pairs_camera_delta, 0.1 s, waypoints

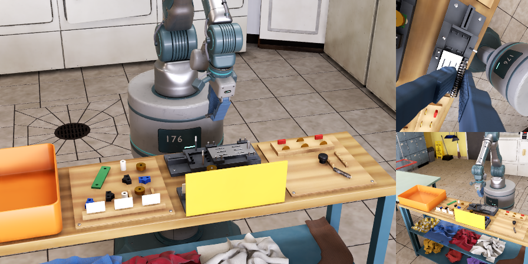R 46 -52 1672, -8 73 68, -34 -66 67, 11. Base. Camera 1725, 0 -87 -48

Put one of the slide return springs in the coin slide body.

position x=-27 y=+6 z=+11 rotation rx=+1.1 ry=+3.8 rz=+2.8 grip=-2 | base forward=+0 left=+1 turn_left=+0.0
